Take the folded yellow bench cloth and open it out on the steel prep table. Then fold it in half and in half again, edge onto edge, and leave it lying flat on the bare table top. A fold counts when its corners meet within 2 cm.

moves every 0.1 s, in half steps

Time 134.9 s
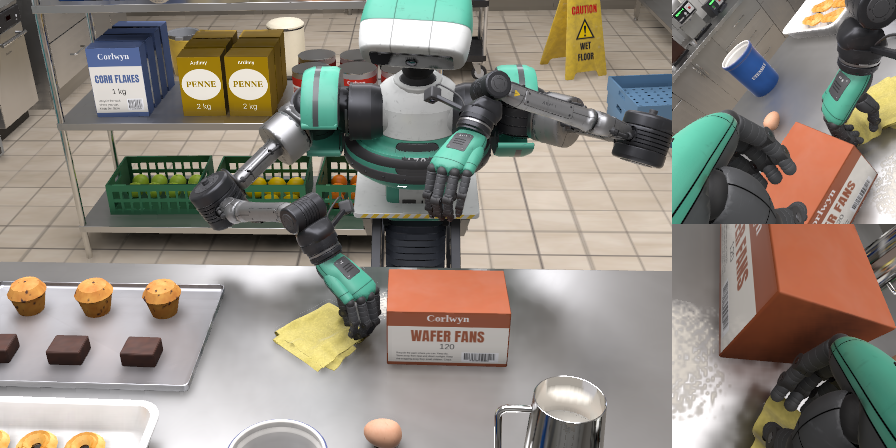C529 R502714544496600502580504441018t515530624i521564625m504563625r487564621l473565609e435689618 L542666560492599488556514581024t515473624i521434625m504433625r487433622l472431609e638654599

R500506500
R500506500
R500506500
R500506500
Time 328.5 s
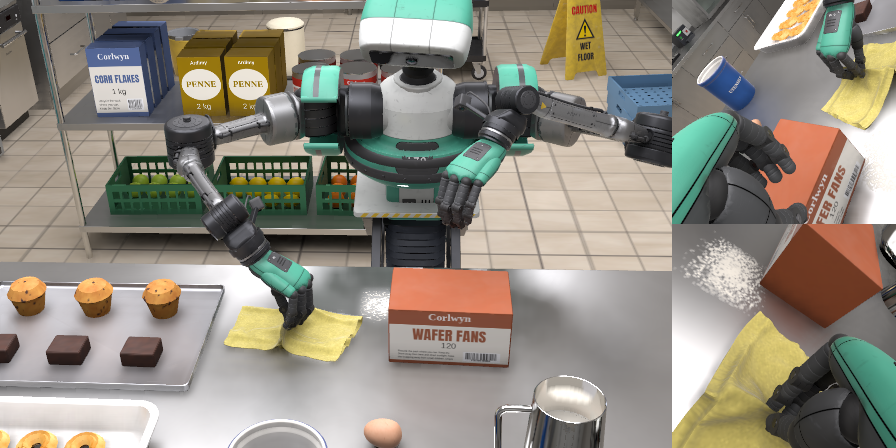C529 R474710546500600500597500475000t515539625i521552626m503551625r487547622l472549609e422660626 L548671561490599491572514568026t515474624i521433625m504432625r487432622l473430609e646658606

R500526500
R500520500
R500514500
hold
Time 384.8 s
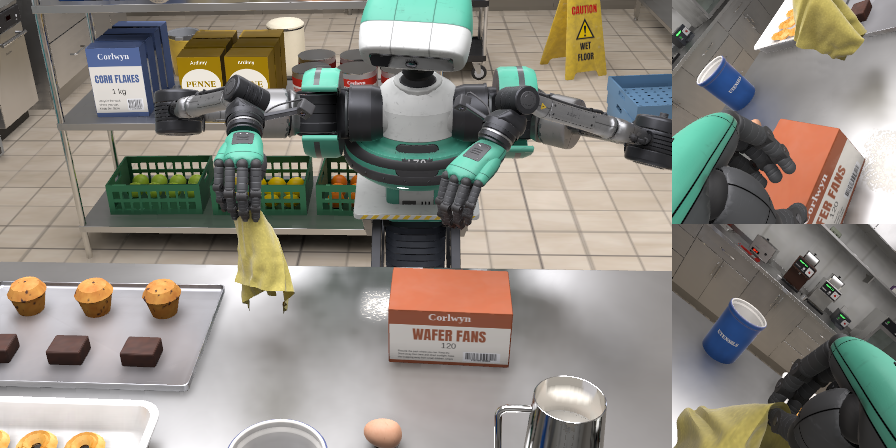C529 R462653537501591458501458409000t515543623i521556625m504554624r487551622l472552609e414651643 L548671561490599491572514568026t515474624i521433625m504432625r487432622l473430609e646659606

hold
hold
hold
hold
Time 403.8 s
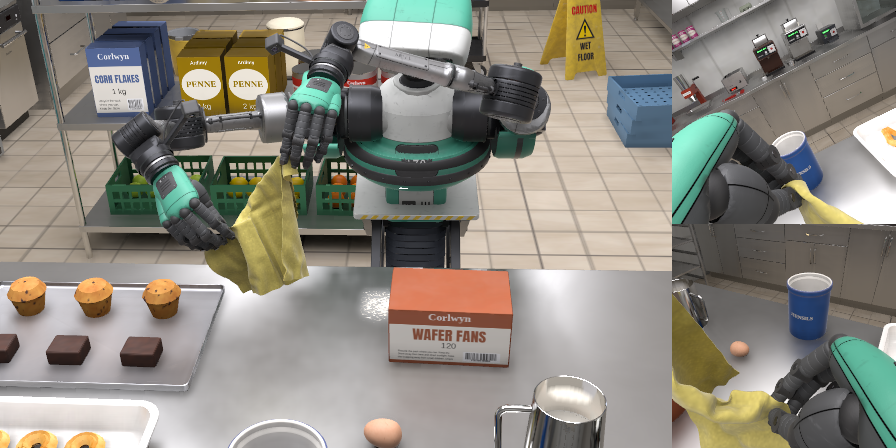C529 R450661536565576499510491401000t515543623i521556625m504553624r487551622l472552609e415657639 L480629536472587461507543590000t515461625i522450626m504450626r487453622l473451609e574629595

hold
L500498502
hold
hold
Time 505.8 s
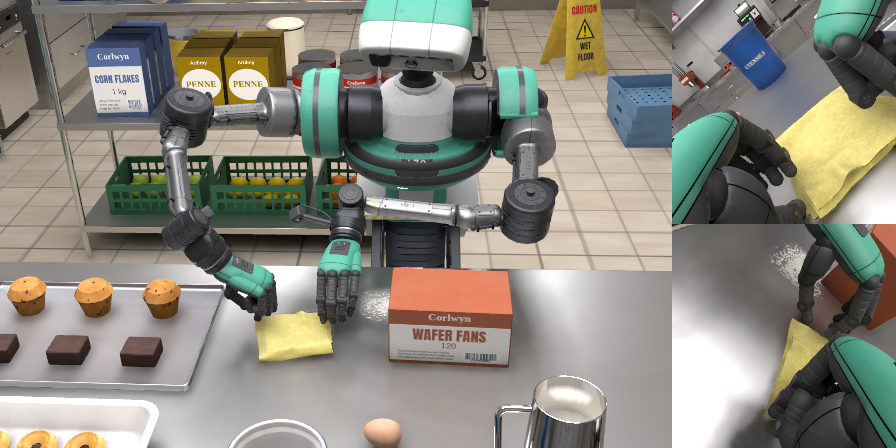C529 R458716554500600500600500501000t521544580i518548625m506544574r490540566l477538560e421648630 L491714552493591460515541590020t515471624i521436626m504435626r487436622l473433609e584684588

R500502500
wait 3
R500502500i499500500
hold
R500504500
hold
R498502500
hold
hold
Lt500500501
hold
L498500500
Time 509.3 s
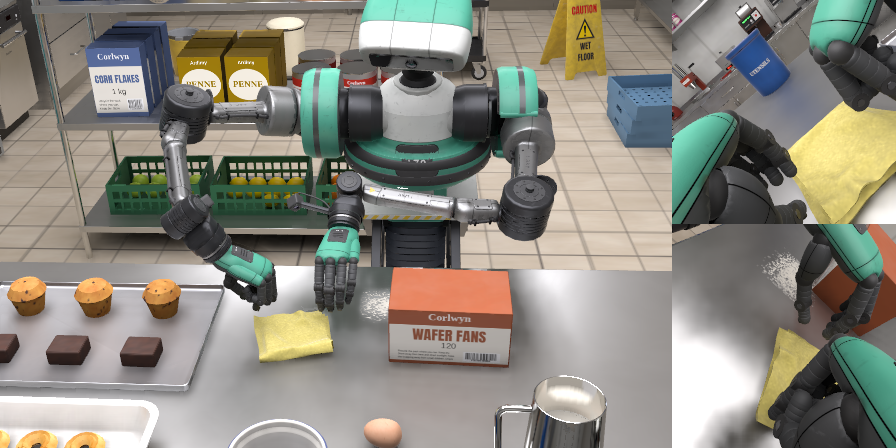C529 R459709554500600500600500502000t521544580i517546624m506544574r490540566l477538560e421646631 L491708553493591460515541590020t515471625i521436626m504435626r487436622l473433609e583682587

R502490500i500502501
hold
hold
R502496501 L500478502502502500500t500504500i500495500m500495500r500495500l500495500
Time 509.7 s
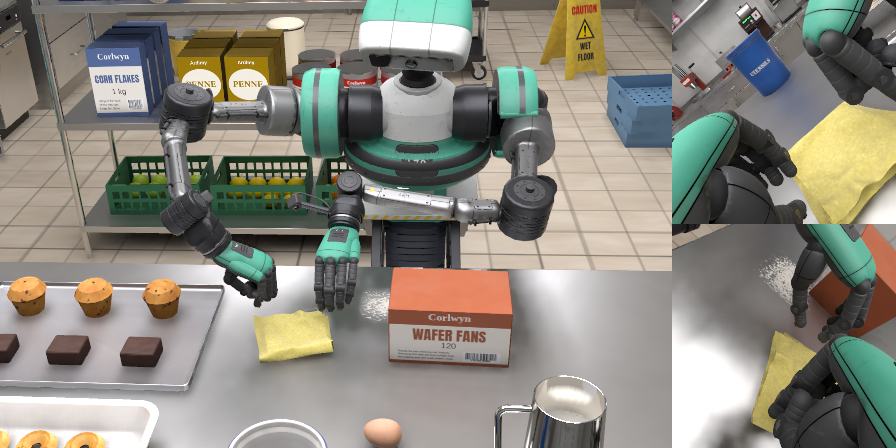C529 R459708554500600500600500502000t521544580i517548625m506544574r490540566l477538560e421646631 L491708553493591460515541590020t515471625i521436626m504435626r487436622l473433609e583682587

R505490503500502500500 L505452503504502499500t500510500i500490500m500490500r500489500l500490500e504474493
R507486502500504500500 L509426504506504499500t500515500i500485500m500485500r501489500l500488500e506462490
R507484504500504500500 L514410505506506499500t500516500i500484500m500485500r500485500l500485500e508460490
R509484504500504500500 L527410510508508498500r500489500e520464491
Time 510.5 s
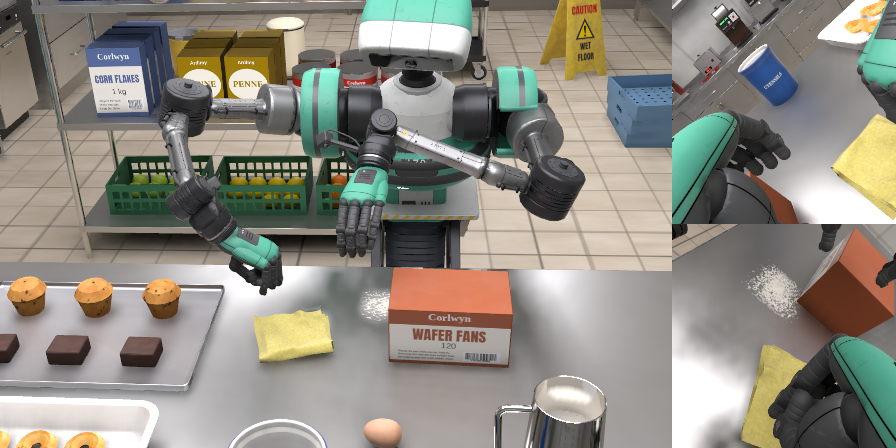C529 R462701555500600500600500496000t521544580i517548625m506544574r490540566l477538560e420644633 L505680558492596472527529592059t515490625i521416626m504416626r487416622l473413609e596669584

R509482504500504500500 L590468523511514495500e586486508
R509484504500504500500 L591472525513514495500e584500514
R509482502500504500500 L586472524514514497500e579500520
R507486502 L571476520510512498500
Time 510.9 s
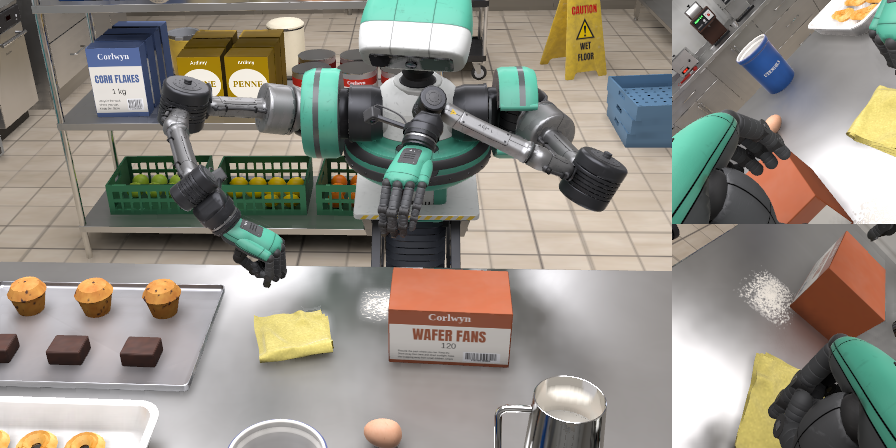C529 R464698556500600500600500493000t521544580i517548625m506544574r490540566l477538560e420643634 L524674563492598480537521591060t515491625i521416626m504416626r487416622l473413609e614667587

R505490503500502500500 L553484514507508496500
L527492508
hold
L500500500
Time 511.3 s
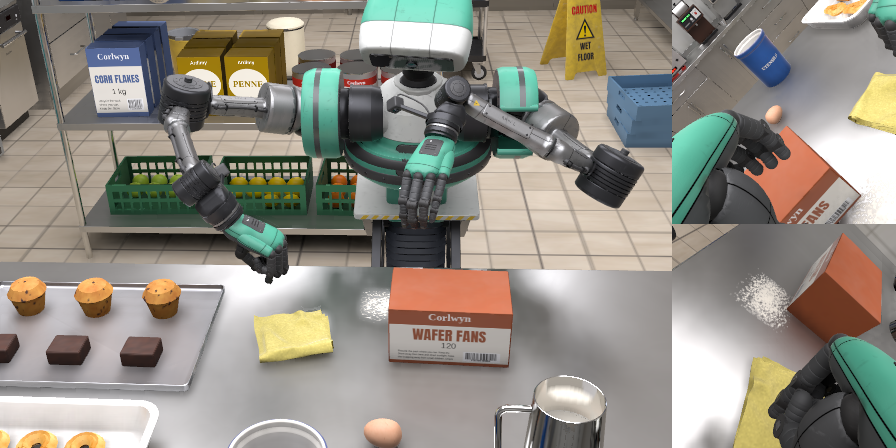C529 R465696556500600500600500493000t521544580i517548625m506544574r490540566l477538560e420643635 L531671566493598484540518590060t515491625i521416626m504416626r487416622l473413609e620667589

hold
hold
Rt499500508i498508502
Rt498492529i497527504
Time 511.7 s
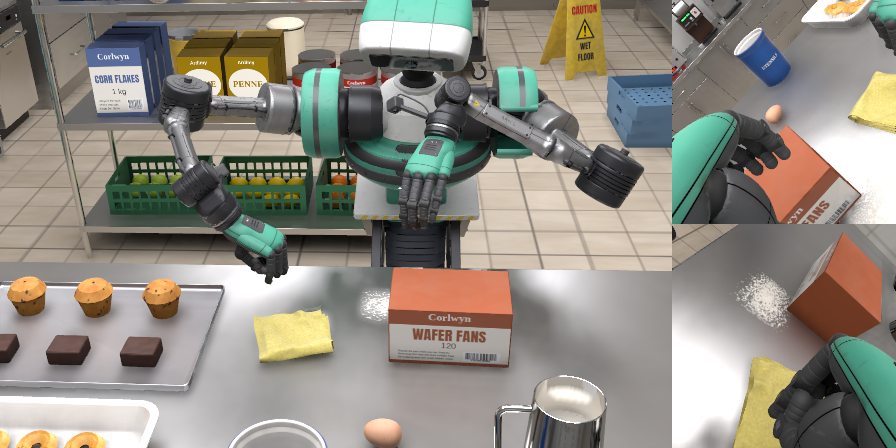C529 R465696556500600500600500493000t521544580i517548625m506544574r490540566l477538560e420643635 L531671565493598484540518590060t515491625i521416626m504416626r487416622l473413609e620667589

Rt495468543i497545502l501500499 L498500500
R500498500t495449535i499547498l501501499
Rt496453517i500533495
Rt498470500i501516496
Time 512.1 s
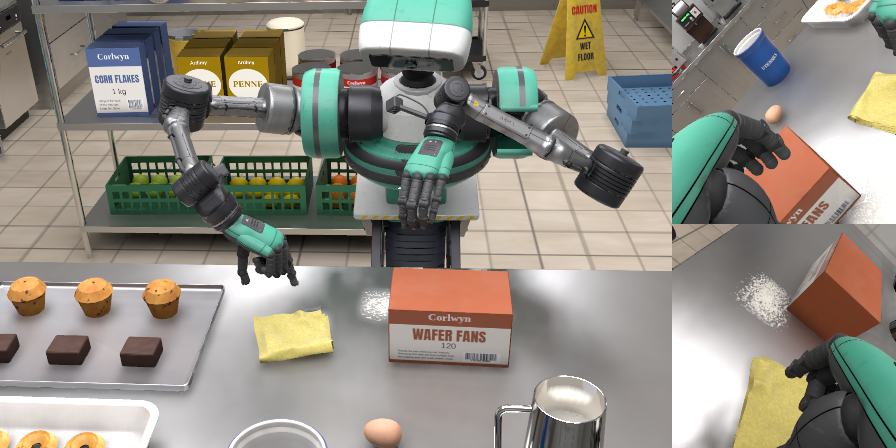C529 R465696556500600500600500493057t516500626i515599626m506544574r490540566l478539559e420643635 L531672565493598484540517590060t515491625i521416626m504416626r487416622l473413609e620667589

Rt499488497
hold
hold
Rt500499500
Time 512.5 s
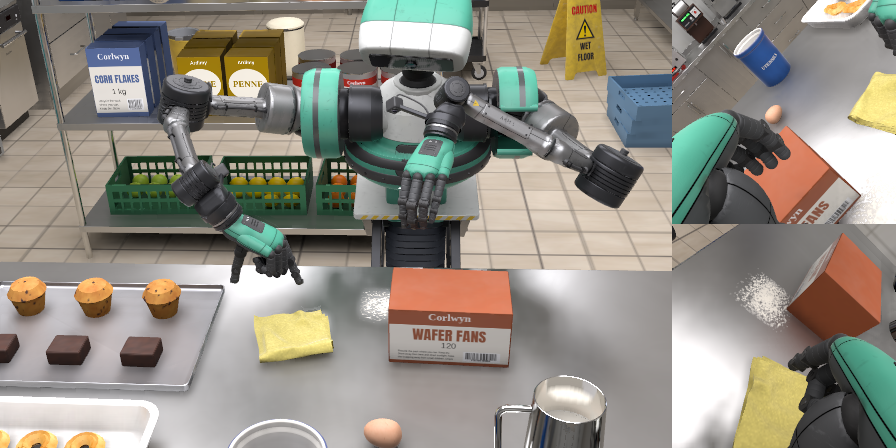C529 R465696556500600500600500493071t515488623i515604624m506544574r490540566l478539559e420643635 L531672565493598484540518590060t515491625i521416626m504416626r487416622l473413609e620667589

hold
hold
hold
R509502502500506500500t500504501i499496501
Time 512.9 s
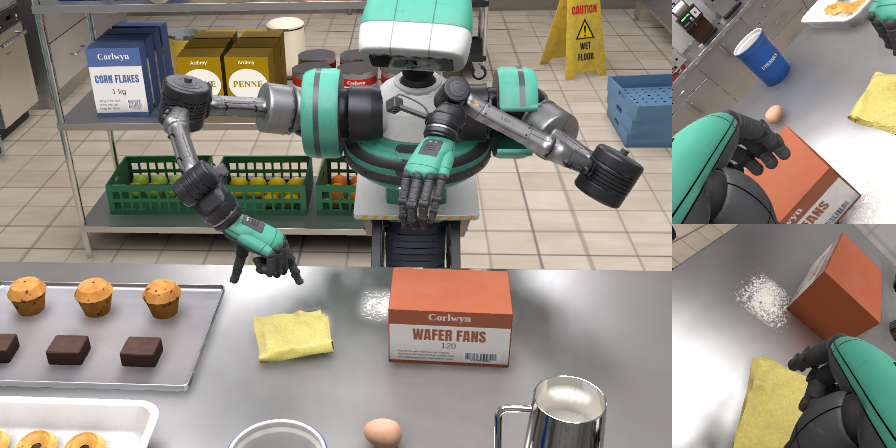C529 R465696556500600500600500492072t515488623i515604624m506544574r490540566l478539559e420643635 L531672565493598484540518590060t515491625i521416626m504416626r487416622l473413609e620667589

R519504503500514500500t500509501i500491501
R528506504500520500500t500511501i500488501
R534508504500524500500t500513500i500492499
R538510503500526500500t500512500
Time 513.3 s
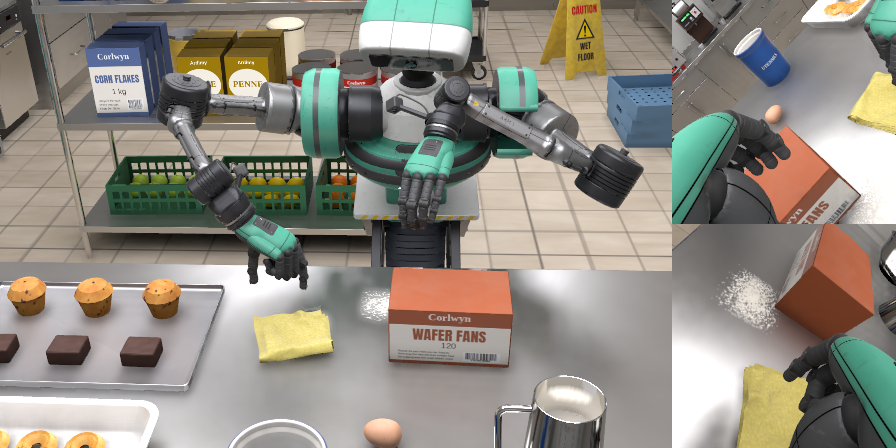C529 R471698557500600500597500477051t515501624i515590626m506544574r490540566l478539559e419642637 L531672565493598484540517590060t515491625i521416626m504416626r487416622l473413609e620667589

R538508503500526498500t500513500i500494499
R538510503498526499500t500514500i500489500
R536508504498528500500t500513500i500487500
R532510504500528500500t500510500i500488500
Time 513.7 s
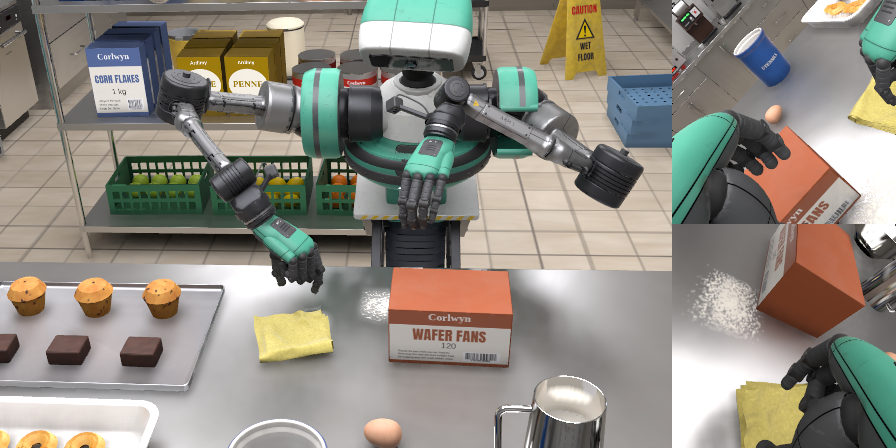C529 R479700557500600500591500458030t515517624i515579625m506544574r490540566l478539559e418641639 L531672565493598484540517590060t515491625i521416626m504416626r487416622l473413609e620667589

R530514503500526500500t500509500i500488500
R532530504500522500500t500508500i500488500
R534542504498516500500t500508500i500495500
R529542501500512500500t500502500i500495500
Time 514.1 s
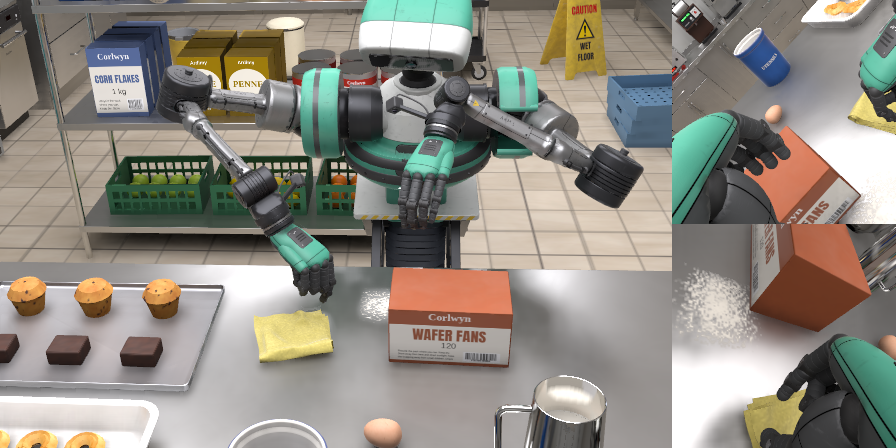C529 R485706558500600500584500446016t515525624i515568625m506544574r490540566l478539559e419639638 L531672565493598484540518590060t515491625i521416626m504416626r487416622l473413609e620667589

R519532502500508500500t500503500i500497500
R509516502i500496499l501500500
R502504501498502500500t501507498i501492498m500500498r500500498l501500499
Rt500501500i500499500m500499500r500500499l501500500
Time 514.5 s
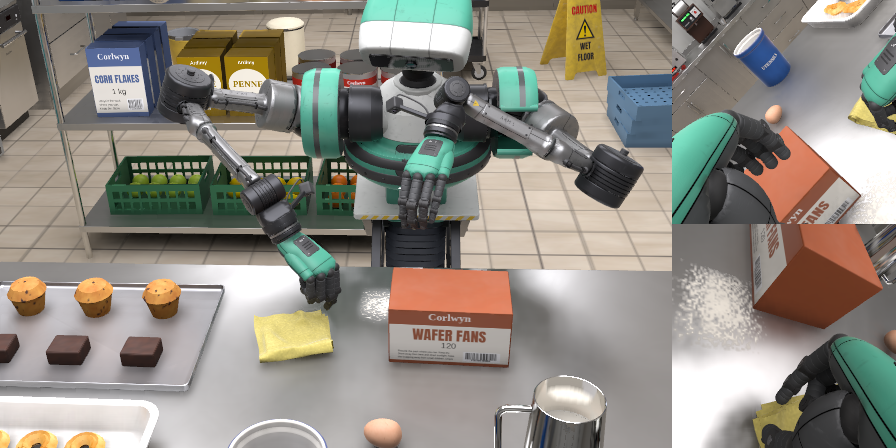C529 R487711558500600500582500442008t515530624i516562624m506544573r490540566l479539559e420639636 L531672565493598484540518590060t515491625i521416626m504416626r487416622l473413609e620667589

Rt500503499i500497499m500500499
Rt500506499i500495499m500500497r500500497l500500498
Rt500499501i500502501m500500501r500500501l500500501
Ri499504501
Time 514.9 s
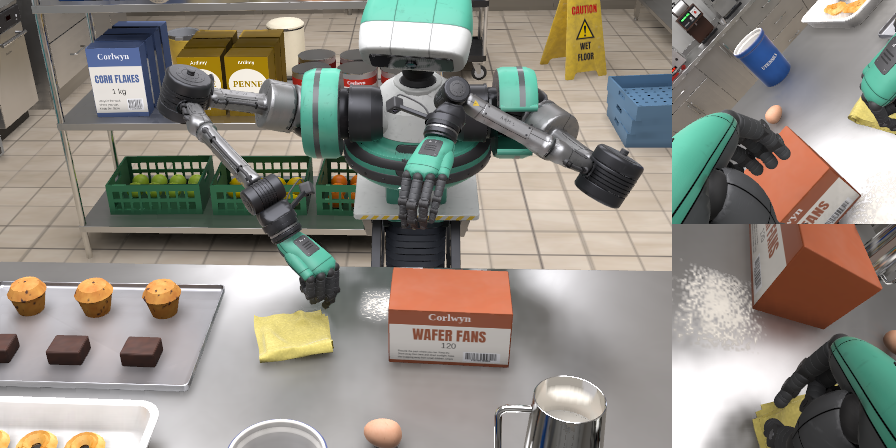C529 R487711558500600500582500442005t515532624i516561625m506543573r490540565l479539558e420638636 L531672565493598484540518590060t515491625i521416626m504416626r487416622l473413609e620667589

Rm500500502
Rt500498500
hold
R500502500
R500512498
R500524498
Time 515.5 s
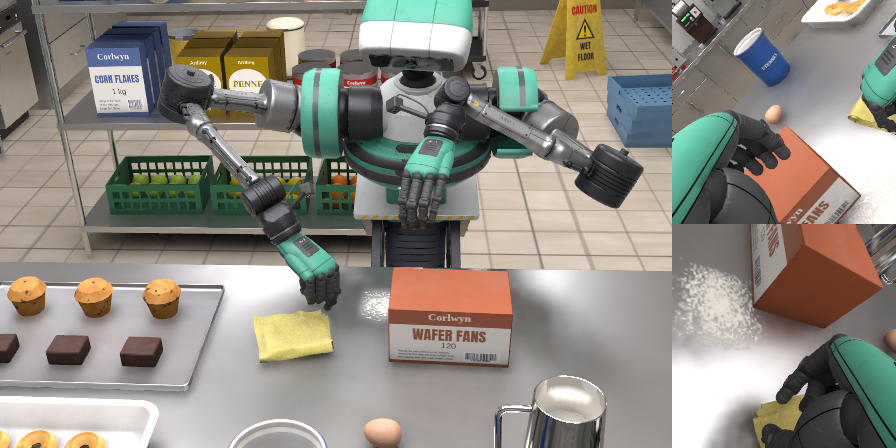C529 R487712558500600500582500442010t515529624i515564625m506543574r490540566l479539560e420639636 L531672565493598484540518590060t515491625i521416626m504416626r487416622l473413609e620667589

R500524500
R500518500
R500510500
R500508500
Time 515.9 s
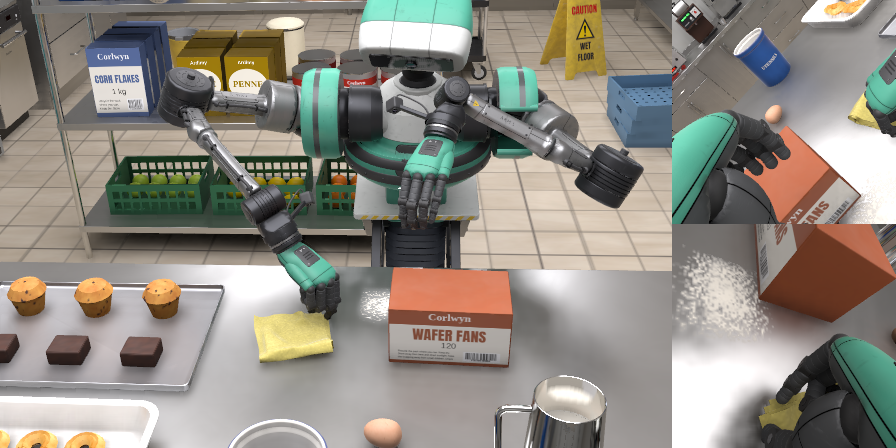C529 R487716558500600500582500442010t515529624i515564625m506543574r490540566l479539560e421640635 L531672565493598484540518590060t515491625i521416626m504416626r487416622l473413609e620667589

hold
R500504502
Ri500501501
hold
R500504502502500500500i500502501
hold
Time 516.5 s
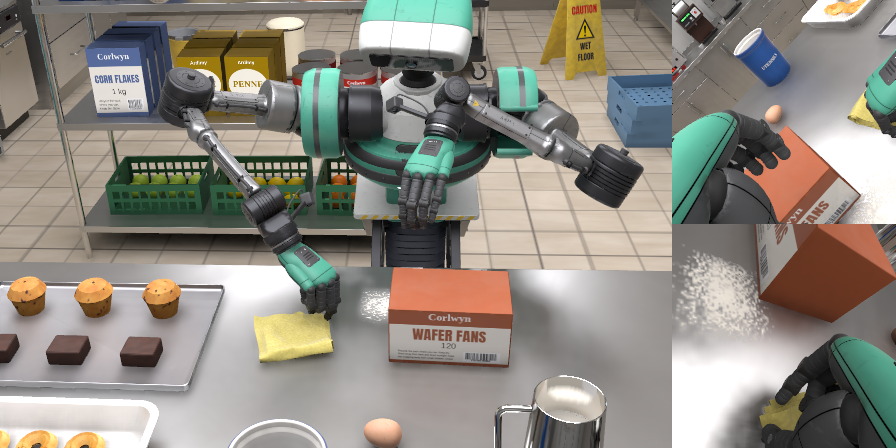C529 R487716558500600500582500442010t515529624i515564625m506543574r490540566l479539560e421640635 L531672566493598484540518590060t515491625i521416626m504416626r487416622l473413609e620667589

Rm500500501
hold
Rt500502500i500498500
hold
Rt501506499i501494499m500500498r500500498l500500499
R499502502t501510497i502490497m500500497r500500497l501500497
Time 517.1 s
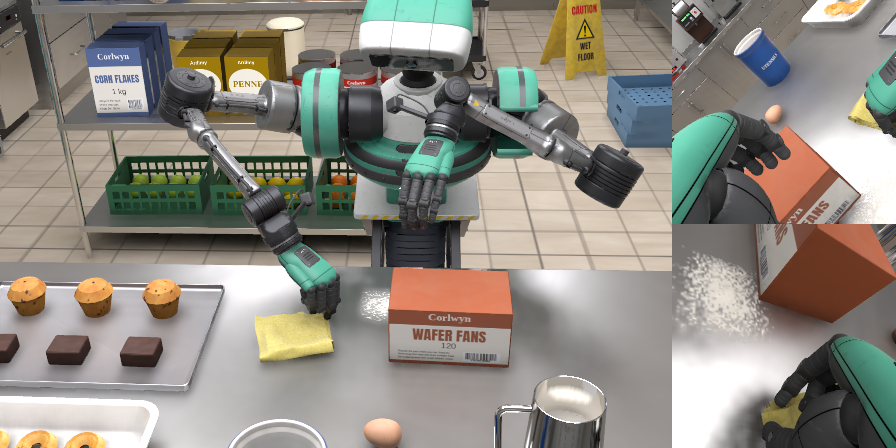C529 R487716558500600500582500442005t515532624i516560625m506543574r490540566l479539559e421640635 L531672565493598484540518590060t515491625i521416626m504416626r487416622l473413609e620667589

Rt501511497i502489497
R500502500m500500497r500500497
R500502500m500500497r500500497l501500497
Rt500504499i500496499m500500497
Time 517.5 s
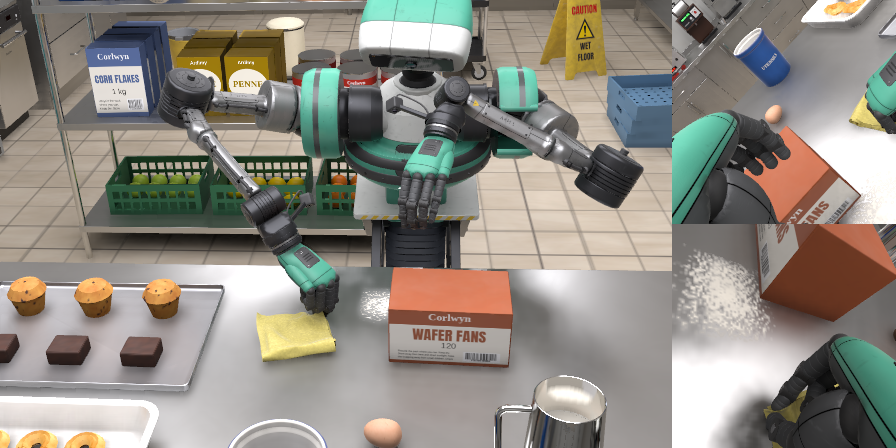C529 R487716558500600500582500442000t516538622i517553623m506543570r490540562l479539556e421640635 L531671565493598484540518590060t515491625i521416626m504416626r487416622l473413609e620667589

Rm500500497r500500497
Ri500497499m500500497r500500497l500500498
Rt500502500i500499500m500500497l500500498
R500500500t500499501i500501501m500500497r500501498l500501498
R500498500t500498501i500502501m500501499r500502500l500501500
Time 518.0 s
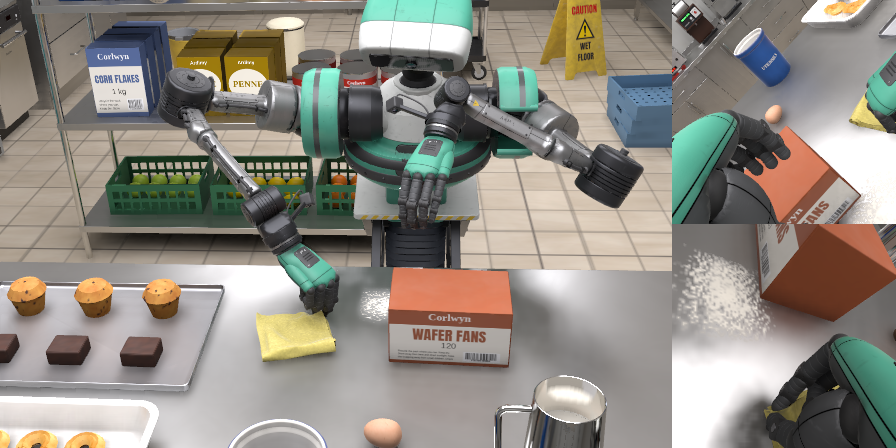C529 R487716558500600500582500442000t516538623i517554624m507544566r490540559l479540553e421640635 L531671565493598484540518590060t515491625i521416626m504416626r487416622l473413609e620667589

R500496500m500500501r500501501l500501501
R500492500m500500503r500500503l500500503
R500490500i499502501m500499504
Rt499499501m500500504r500500503l500499503
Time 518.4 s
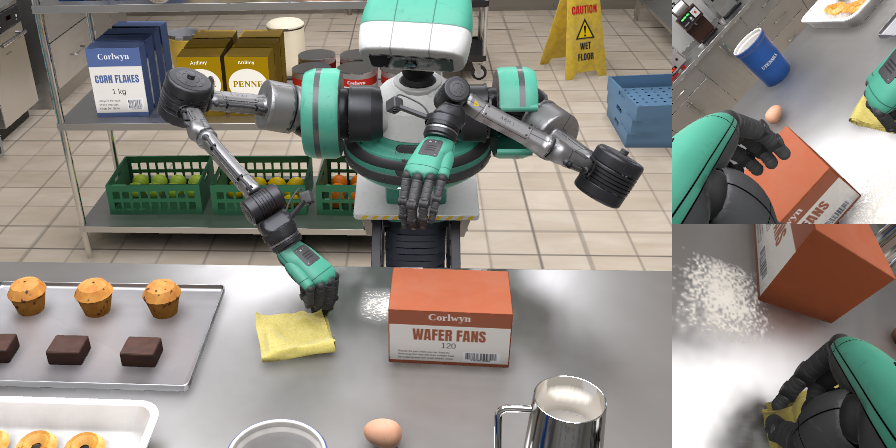C529 R487715558500600500582500442000t516537623i517556625m507544568r490541561l479540555e420640635 L531672565493598484540517590060t515491625i521416626m504416626r487416622l473413609e620667589

hold
Rm500500502r500500502
Ri500499500l501500501
Rm500500501
R500496500t500497500i500503500m500500502r500500501l500500501
R500494500t500492500i499509500r500500502l500500502
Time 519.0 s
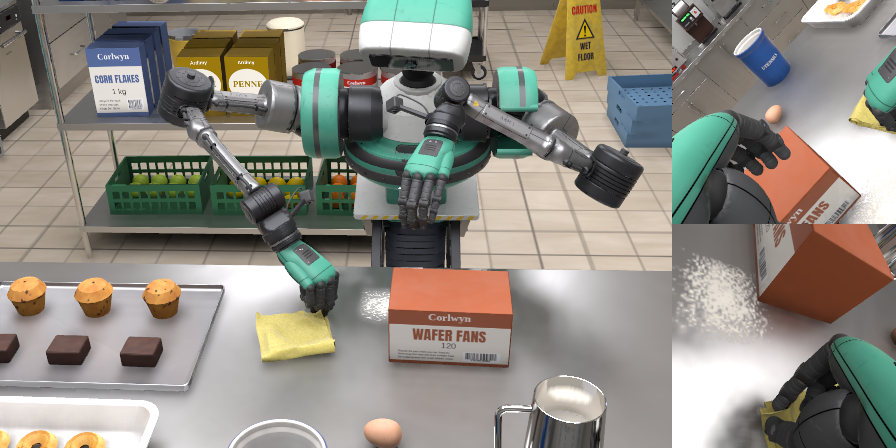C529 R487715558500600500582500442000t515535624i516556625m507543572r490541564l479539557e420640635 L531672565493598484540518590060t515491625i521416626m504416626r487416622l473413609e620667589

R500492500t500488500i499513500m500500502
R500490500i499511500
R500484500r500499501
R500478500i500503500
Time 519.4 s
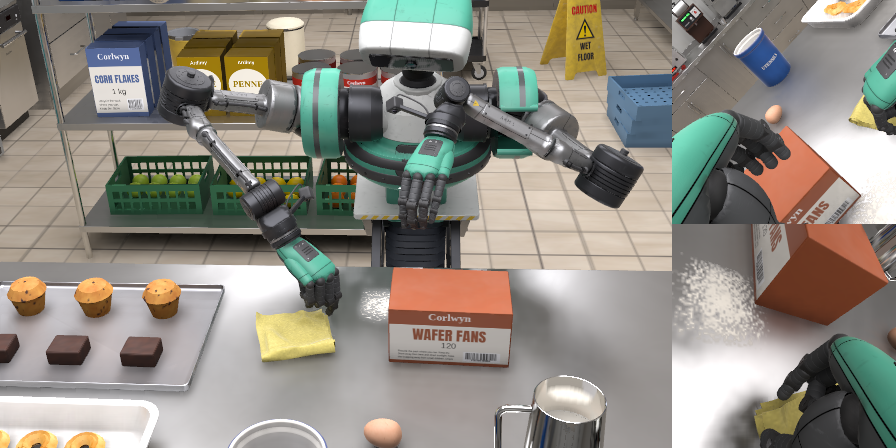C529 R487712558500600500582500442017t515524624i515569625m507544574r490541565l479539559e420639636 L531672565493598484540518590060t515491625i521416626m504416626r487416622l473413609e620667589

R502472501
R502470501
R500478500
hold
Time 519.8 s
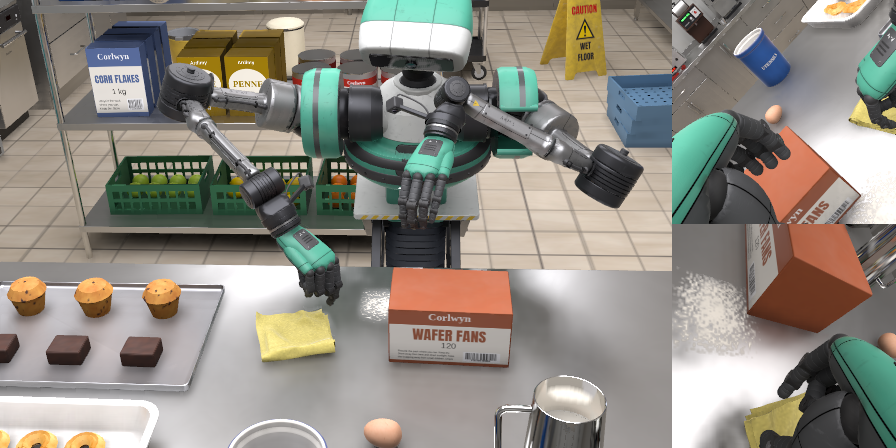C529 R487707558500600500582500442019t515524624i515570625m507544574r490540566l479539559e420638637 L531672565493598484540518590060t515491625i521416626m504416626r487416622l473413609e620667589

hold
hold
R487498499501494504500
R470498497504486507500
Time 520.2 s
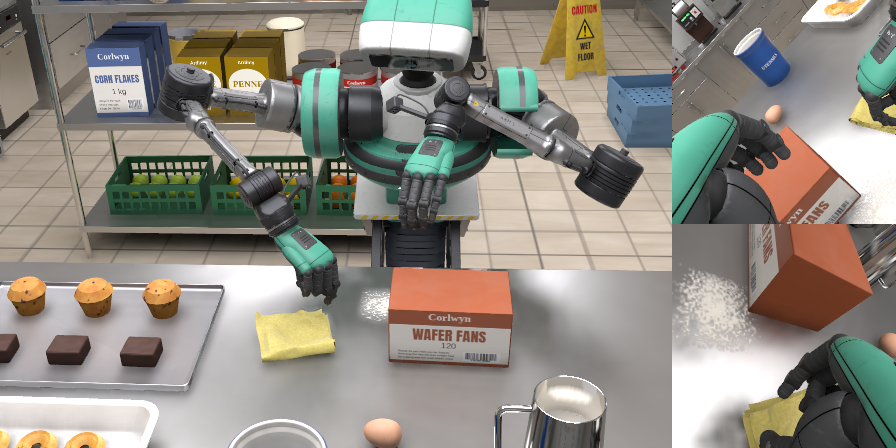C529 R485707558498600501583502445019t515524624i515570625m507544574r490540566l479539559e420638637 L531672565493598484540518590060t515491625i521416626m504416626r487416622l473413609e620667589

R452496495507480511500
R441496494507476513500
R435498493508474515500
R433500496508472515500
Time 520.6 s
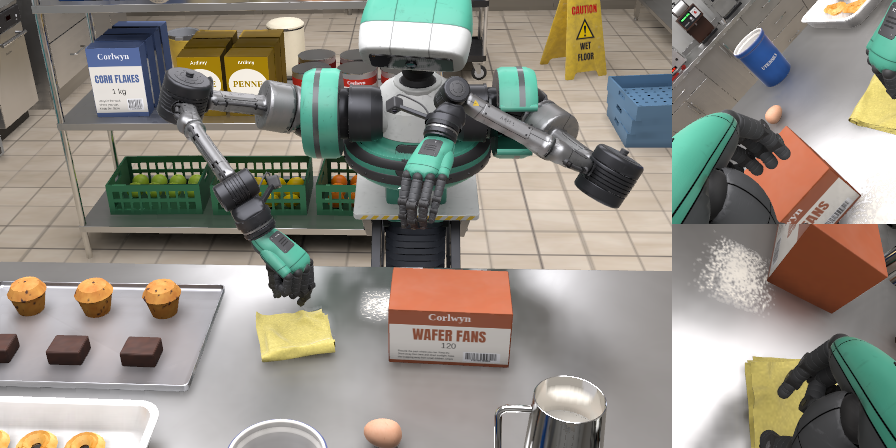C529 R472706556488599505591513461019t515524624i515570625m507543574r490540566l479539559e420640636 L531672565493598484540518590060t515491625i521416626m504416626r487416622l473413609e620667589

R429504497506474515500
R427508497506476515500
R440508498505480513500
R456506498502484510500
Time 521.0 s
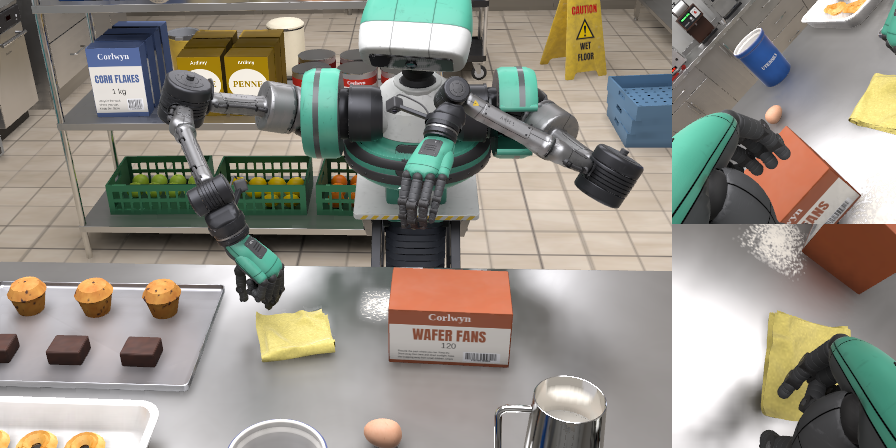C529 R458708556478597505595522477019t515524624i515570625m507543574r490540566l479539559e421641634 L531672565493598484540518590060t515491625i521416626m504416626r487416622l473413609e620667589

R477504499501492506500
hold
hold
hold
R498508500
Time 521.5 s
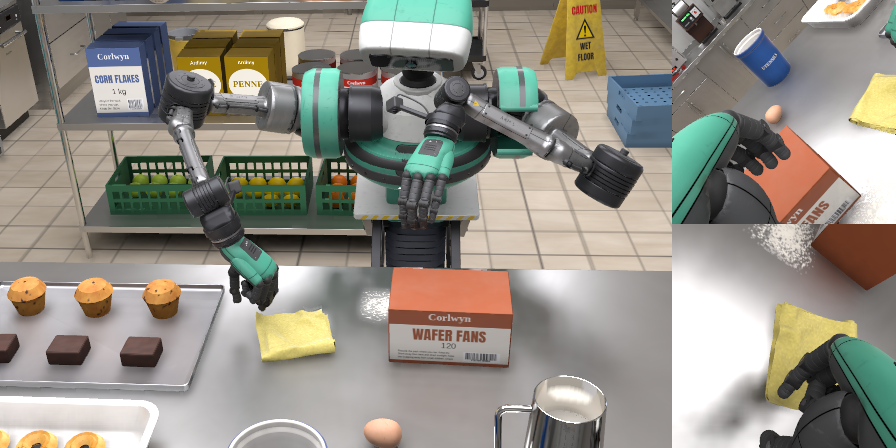C529 R456708556477597505595524479019t515524624i515570625m507543574r490540566l479539559e421641634 L531672565493598484540518590060t515491625i521416626m504416626r487416622l473413609e620667589

R496520499
R494524499
R494520501
R495514503
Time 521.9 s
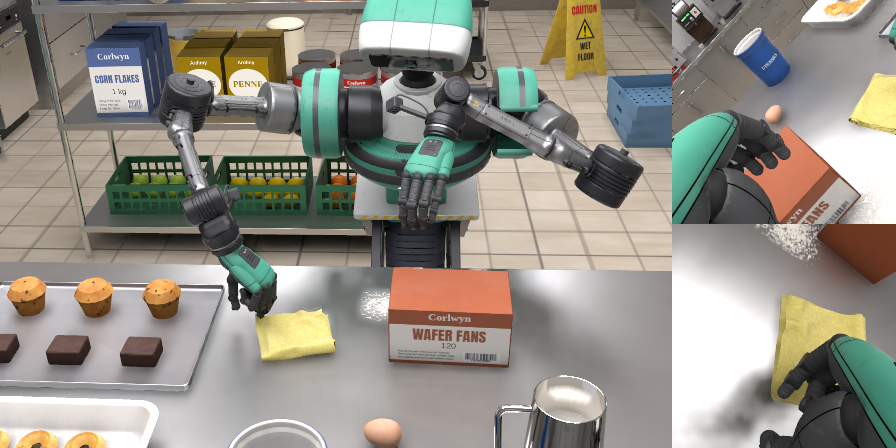C529 R455712556476597505595524479019t515524624i515570625m507543574r490540566l479539559e420642633 L531672565493598484540517590060t515491625i521416626m504416626r487416622l473413609e620667589

R494510501
R494506501
R496504501
R498502500
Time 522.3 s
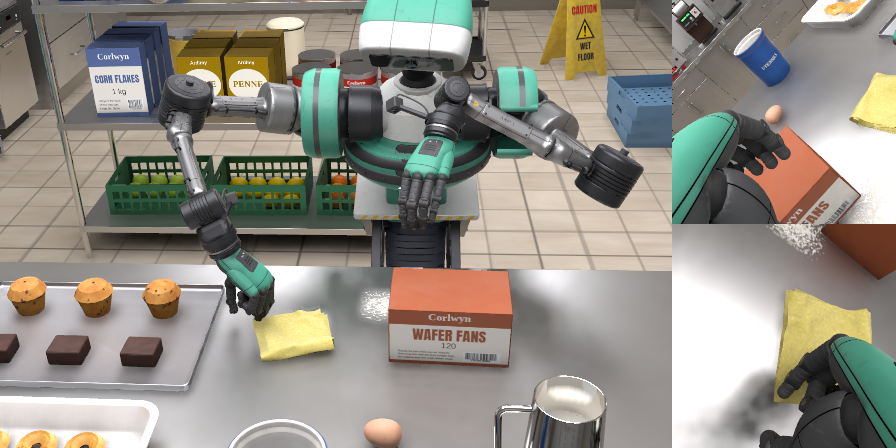C529 R454714556477597505595524479019t515524624i515570625m507543574r490540566l479539559e420643634 L531672565493598484540518590060t515491625i521416626m504416626r487416622l473413609e620667589

R498502500
hold
hold
hold
R500502500i499501500
hold
hold
hold
R500504500
hold
R498502500i500502501
R498502500
hold
hold
Ri500503500
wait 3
R498498500
